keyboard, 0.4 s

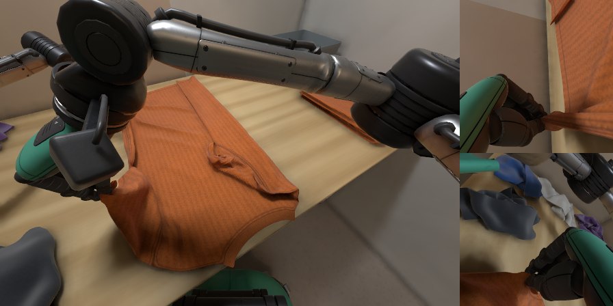R -203 223 103, -11 99 1, -94 -10 -32, 0, tips 14 42 124, 22 52 126, 3 49 126, -13 46 122, -27 49 110. L -405 278 524, -46 81 37, -50 11 -86, 0, tips 14 -45 123, 23 -54 127, 4 -46 123, -13 -47 122, -27 -49 109. Base. Head 0 34. Camera 347, 0 78 62, 100 0 0

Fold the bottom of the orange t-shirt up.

R> d31 r12 w13 k2 e1 j1 L> d13 r4 w9 i1 q1
